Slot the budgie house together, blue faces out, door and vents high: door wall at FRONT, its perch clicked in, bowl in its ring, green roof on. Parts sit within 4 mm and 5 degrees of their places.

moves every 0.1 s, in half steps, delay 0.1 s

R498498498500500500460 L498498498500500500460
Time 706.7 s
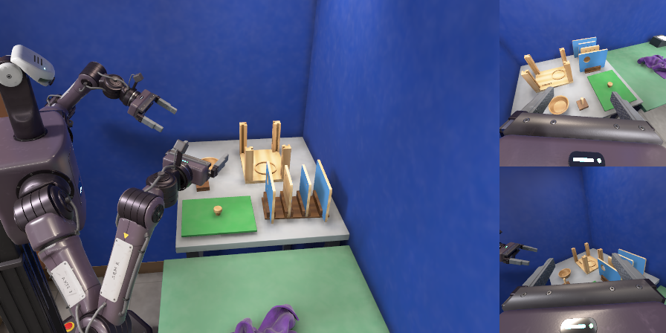C533 R474635477537507593592509462110e424690378 L433655560585550484475511404110e319662597

R505506493498496500460 L500510500496498501460
R517518484493490504460 L503528503491494504460
R535538470488484509500 L508556507481488506500
R550556457482476512500 L511584506469480509500
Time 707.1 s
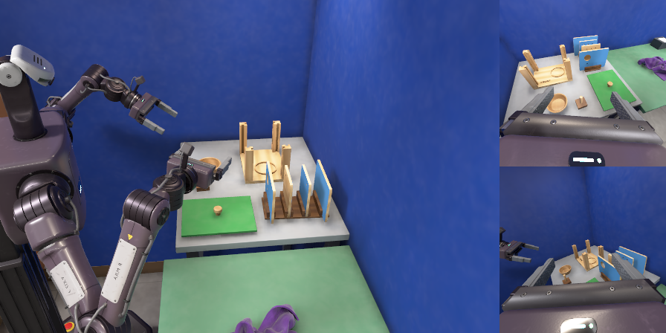C533 R478639473530513595594511469110e424688376 L434662561585551484480502402110e319667595

R557570443482474512500 L515602495462478512500
R557576433484478512500e496434452 L516610478458480513500
R552582429484484510460e492434455 L514602452454482514460
R549586430485490507460e496450470 L512586424453488512460
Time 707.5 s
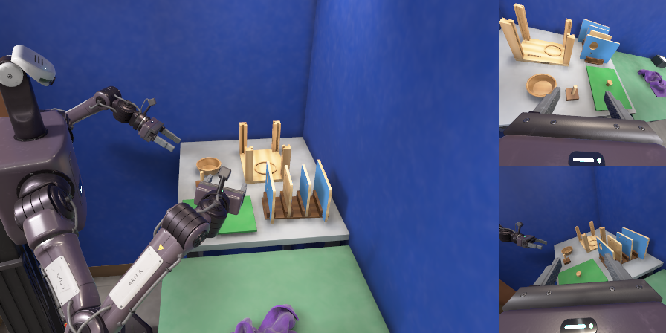C533 R491656460511527595597516484069e424675367 L438685556582553479497468405070e316677590

R541592434489494504471e490452471 L512566401453494508470
R536598437488498501500e486456472 L513548389453496508500
R528604439485500499500 L509530381450498507500
R520608442485500497500 L504514376450502507500
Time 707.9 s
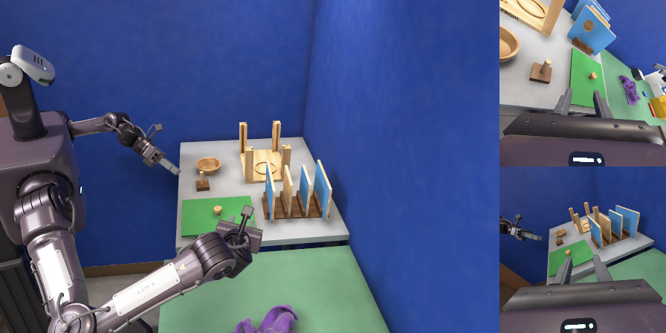C533 R499675447508535593598517485040e422667362 L441697535580549466503440420040e319683588

R515608446485500495500 L500500375450504507500e534576450
R510610449482500494500 L498492378450504507500
R506604452482500494500 L495490391455504508500
R503592458485500495500 L493490409463504508500
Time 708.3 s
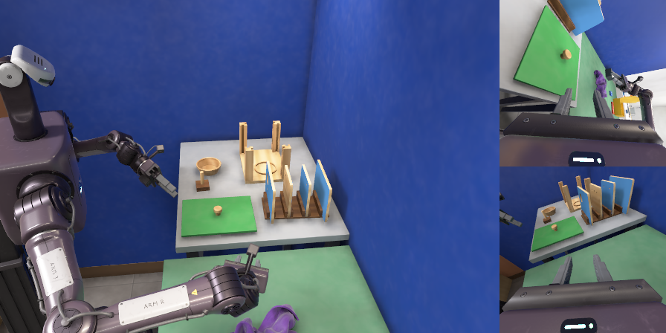C533 R503700435509546588598511484040e421664360 L442697508577537448506415448040e325699577

R502570469487500495500 L494492434473504506500
R500548482491500496500 L495492458480504504500
R498526490494500499500 L495496478488502503500
L497498495
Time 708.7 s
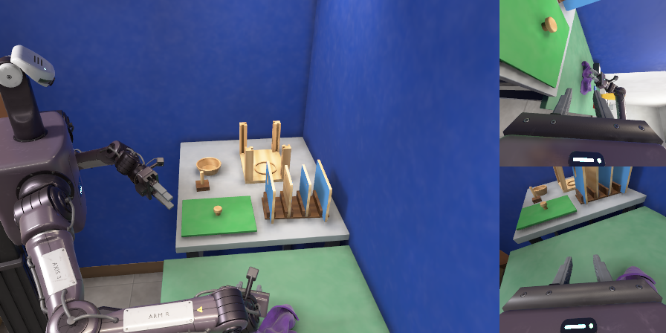C533 R504715428510553584598507484040e422665361 L442696494574529439509406466040e328707568

hold
L496498501
hold
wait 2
R494494501 L497498503
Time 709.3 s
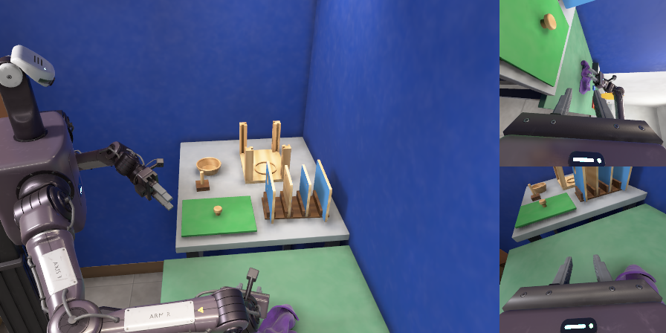C533 R504715428510553584598507484040e422665361 L441696494574529439509406466040e328707568

hold
hold
hold
L496498501
R497492503e503502503 L496494501e502496498
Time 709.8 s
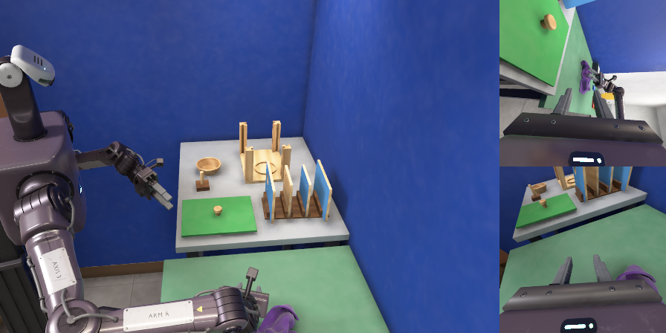C533 R504715428510553584598507484040e422665361 L441695494574529439509406466040e328707568

R497482503e503492503 L496484501e502486498
R496472501e502478502 L497472503e502474498
R496462501e502466502 L498462502e504466499
R496454501e502460502 L498454500e506460501
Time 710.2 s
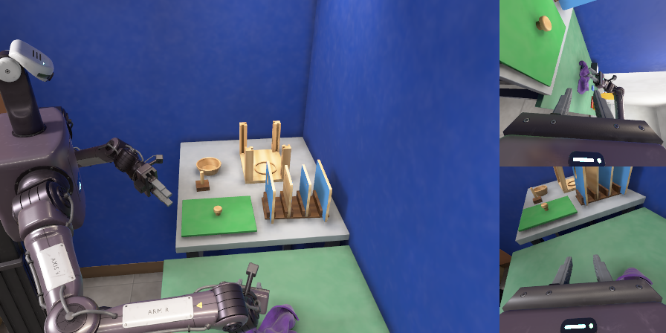C533 R504709428510553584598507484040e422660361 L441690494574529439509406466040e328701568

R496446501e502456500 L498448500e511458504
R496452501e502458500 L496452501e507460503
R496458501e502462502 L497460503e502462500
R496458501e502464502 L498462502e502462500
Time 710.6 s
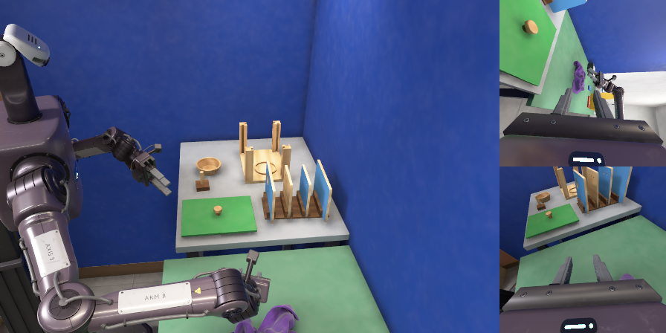C533 R504699428510553584598507484040e422650361 L441679494574529439509406466040e329692568

R496458501e502462502 L498458500e504462499
R497458503e502462502 L496456501e504460499
R497458503e502462502 L496460501e502460500
R494458501e502464502 L498462502e502460500
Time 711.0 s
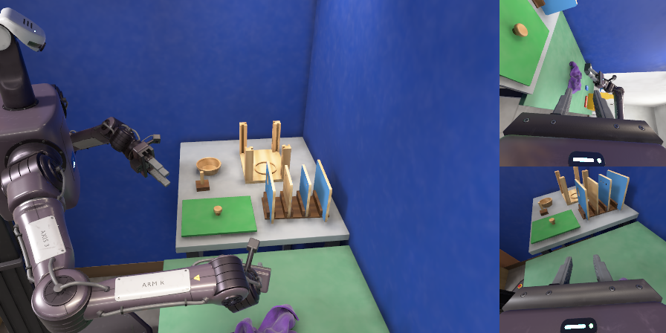C533 R504689428510553584598507484040e422641361 L441670494574529439509406466040e329683568

R496458501e502462502 L498460502e504460499
R496458501e502460502 L496456501e504460499
R496456501e502462502 L496458501e502460500
R496458501e502462502 L497460503e502460500
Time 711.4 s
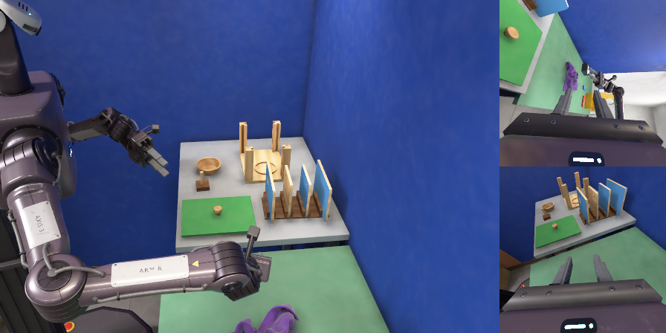C533 R504681428510553584598507484040e422634361 L441662494574529439509406466040e329676568

R497458503e502462502 L497460503e504462499
R496460501e502464502 L498462500e504462499
R496460501e503464503 L498460500e504462499
R496460501e502464502 L496460501e502462500
